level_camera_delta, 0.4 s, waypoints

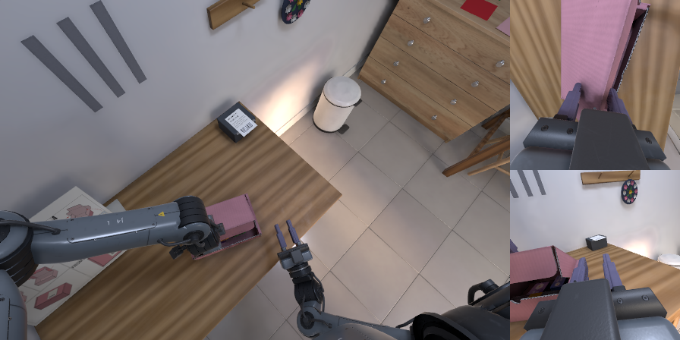R 91 794 115, -33 -7 94, 94 1 33, 30. L -135 779 93, -6 98 16, 33 18 -93, 50. Base. Camera 926, 0 93 36, 100 0 0

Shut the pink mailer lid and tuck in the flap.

R500500500 L502512496515500505499 B500500500
